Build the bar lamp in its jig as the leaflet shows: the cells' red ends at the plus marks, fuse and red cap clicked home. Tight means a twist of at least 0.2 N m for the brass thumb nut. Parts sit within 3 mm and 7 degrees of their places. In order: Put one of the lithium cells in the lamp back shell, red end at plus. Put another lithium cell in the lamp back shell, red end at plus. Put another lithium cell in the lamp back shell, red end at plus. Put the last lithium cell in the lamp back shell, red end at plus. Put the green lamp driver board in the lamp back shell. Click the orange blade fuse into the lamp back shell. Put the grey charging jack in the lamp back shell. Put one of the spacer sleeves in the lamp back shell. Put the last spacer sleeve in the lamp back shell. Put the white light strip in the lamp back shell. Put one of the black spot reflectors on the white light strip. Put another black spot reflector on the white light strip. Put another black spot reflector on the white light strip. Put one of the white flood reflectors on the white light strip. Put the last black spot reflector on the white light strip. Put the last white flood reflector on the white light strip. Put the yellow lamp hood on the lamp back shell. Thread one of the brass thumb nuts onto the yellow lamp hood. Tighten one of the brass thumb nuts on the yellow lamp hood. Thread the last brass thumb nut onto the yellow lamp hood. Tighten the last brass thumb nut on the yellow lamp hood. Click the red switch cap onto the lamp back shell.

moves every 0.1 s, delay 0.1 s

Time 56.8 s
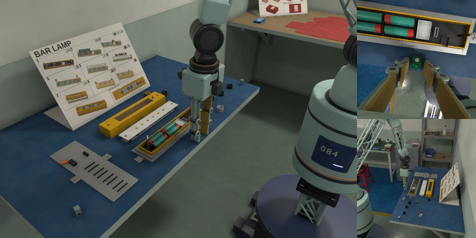C534 R519648449500600501560500580042e555451452

R500492500500487500500
R500490500500477500500
R499489500500468500500
R499490500500464499500
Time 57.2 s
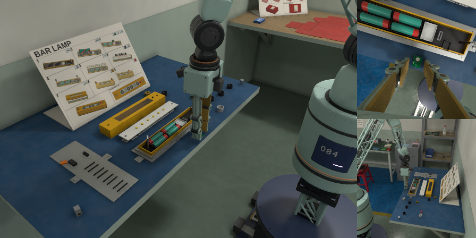C534 R519645449499600500543500590042e557449452

R499490501500463499500
R499490501500464500500
R499489501500464500500
R499489500500464500500
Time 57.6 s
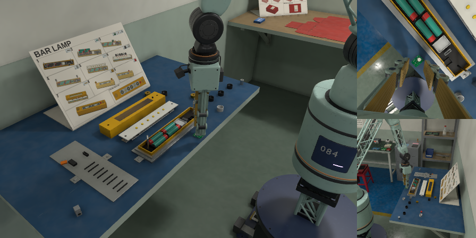C534 R518641450500600500495500600042e561446453

R499490501500464499500
R499492501500465500500
R499496501500468500500
R500500500500477500500
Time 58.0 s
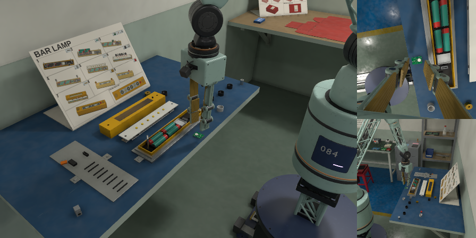C534 R518636450500600500437500578042e565443454

R499504500500487500500
hold
R500501500500499500500
hold
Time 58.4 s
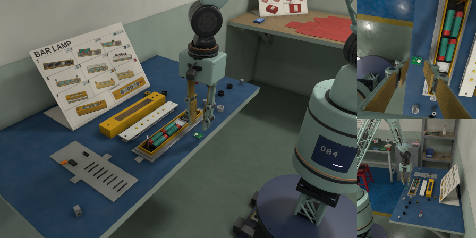C534 R517637450500600500420500561042e565444454

R500500500
R500501500
R500508500
R500517500
R500521501
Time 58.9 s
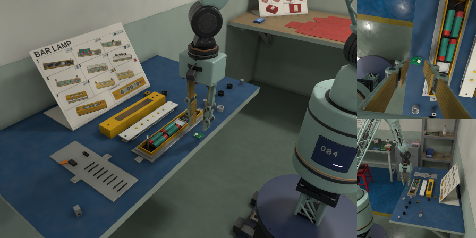C534 R517637450500600500420500560042e563445454

R500520501501500500500
R500516500
R500512499
R500506500
